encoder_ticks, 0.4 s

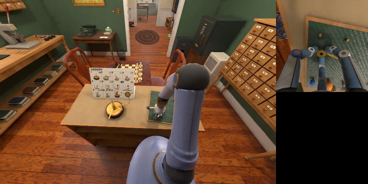R joints -2 28 -1 128 2 24 26, 414 12 27, 0 1 -100, 90 -45 0, 23, tips 0 -21 146, 15 8 147, -18 10 146. Torso joints 517. Base. Camera 19 156 741, 68 4 -74, 6 -100 0
2021,2362,2038,3508,2072,2323,2345,23,0,-21,146,15,8,147,-18,10,146,517,0,0,2048

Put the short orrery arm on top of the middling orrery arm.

2021,2352,2038,3508,2071,2333,2346,4,0,-4,139,-3,-2,135,2,-2,136,517,0,0,2048
